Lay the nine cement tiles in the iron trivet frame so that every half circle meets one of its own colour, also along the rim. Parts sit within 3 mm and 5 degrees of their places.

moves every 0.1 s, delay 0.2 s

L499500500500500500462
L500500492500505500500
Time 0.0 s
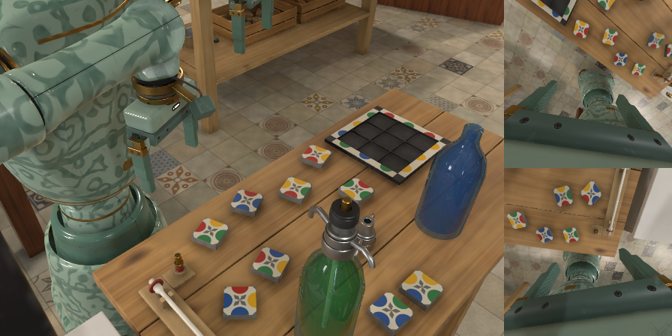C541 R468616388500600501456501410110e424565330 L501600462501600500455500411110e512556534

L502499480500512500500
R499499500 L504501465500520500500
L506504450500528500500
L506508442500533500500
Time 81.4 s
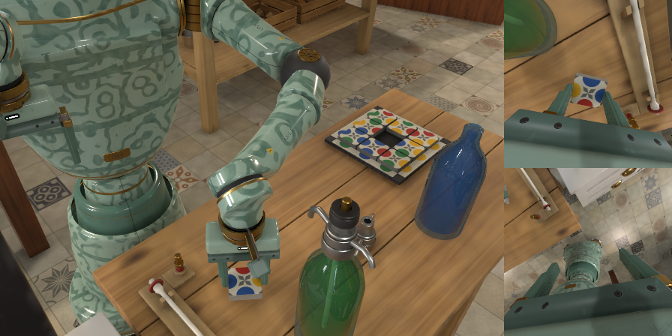C541 R416617385501600501410501455110e346566365 L496664368501600499400501491055e523603434

L528498548501484500500
L530499549501484500500
L531499548501484501500
L532500546501484501500
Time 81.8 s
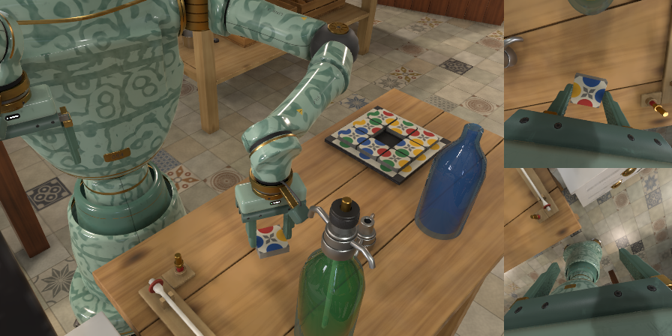C541 R416617385501600501410501456110e346566365 L508661389501600499405500469055e539599452

L534500545501484500500
L535500545501484500500
L535499544500484500500
L536499543500485500500
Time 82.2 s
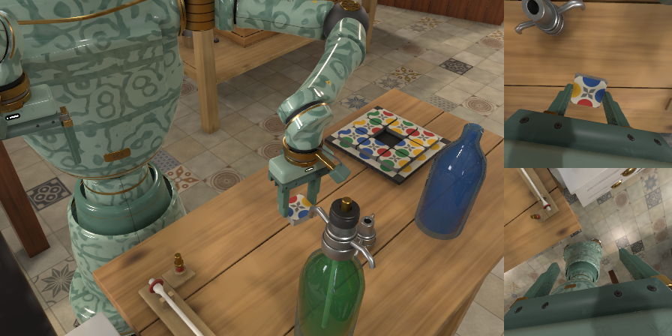C541 R416616385501600501410501455110e346566365 L523661408500600499415500447055e547597474

L537500542501491500500
L537500542501496500500
L537499541
L537499541
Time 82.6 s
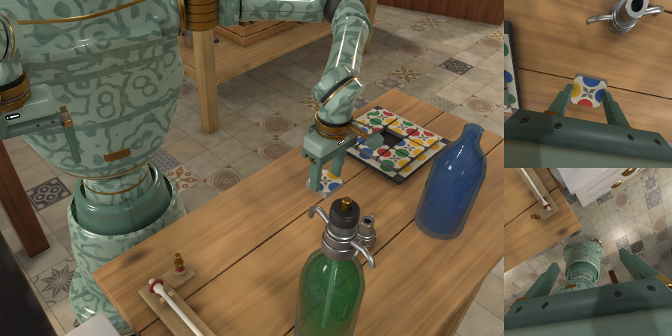C541 R416616385501600501410501456110e346566365 L539661427500600500425500434055e549596496

L537499541
L537499540
L537500540
L537500541
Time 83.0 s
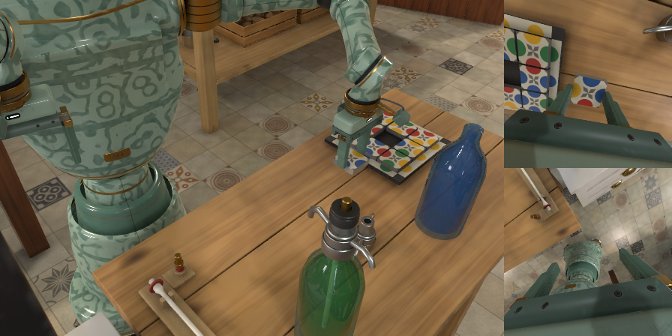C541 R416616385501600501410501456110e346566365 L556661444500600500426500433055e546593514

L537499541
L536499541
L533502540
L529505536
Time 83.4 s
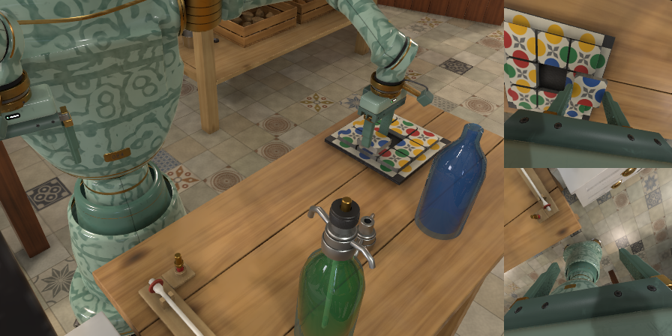C541 R416616385501600501410501456110e346566365 L573661462500600500426500433055e541591526

L519508524
L509510512e499503503
L503507504e500504501
L501502500499500500500
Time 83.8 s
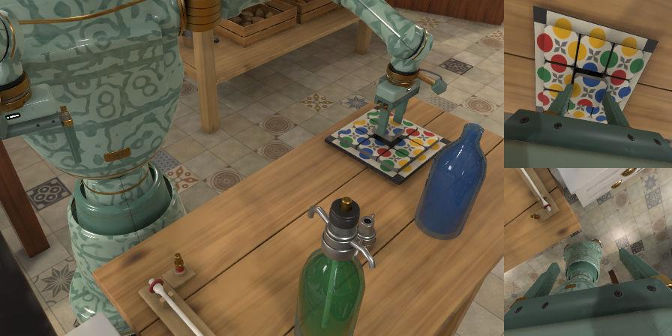C541 R416616385501600501410501456110e346566365 L583664475500600500426500433055e539590530

hold
L499499500
L499499500
L499501499
L499504498501500500500
